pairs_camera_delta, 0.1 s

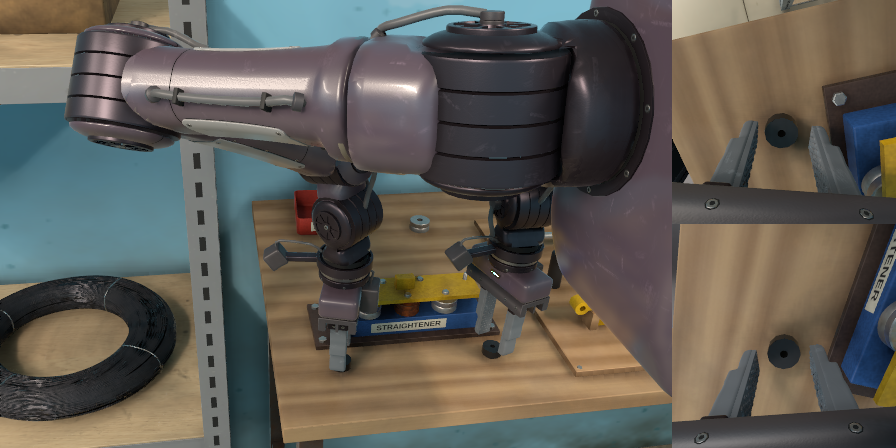R 219 153 995, -7 87 49, -48 -46 75, 40. L 6 166 964, -4 85 52, 14 -51 85, 40. Base. Camera 656, 3 -87 -50

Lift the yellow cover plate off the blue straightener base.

R: position x=-2 y=-34 z=-19 rotation rx=-1.8 ry=-1.5 rz=+9.5 | L: position x=+3 y=-28 z=-13 rotation rx=+6.7 ry=+10.3 rz=+8.7
